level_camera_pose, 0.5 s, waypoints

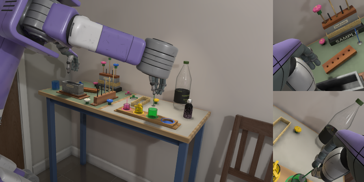R 109 274 974, 3 100 8, 56 -8 82, 0, tips 15 39 124, 21 54 125, 4 52 125, -13 48 122. L -369 261 1279, 0 100 0, -31 0 -95, 60, tips 15 -9 124, 21 -85 125, 4 -84 125, -13 -85 122. Base. Camera 418, 2 27 96, 100 -7 0
R527568494503600508556492582000t500500500i500500500m500500500r500500500 L408565570500600500469500405060t500500500i500500500m500500500r500500500 B500500500

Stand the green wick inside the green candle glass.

Rt500501499i500500499 L373580592500600500477500403061t500499500
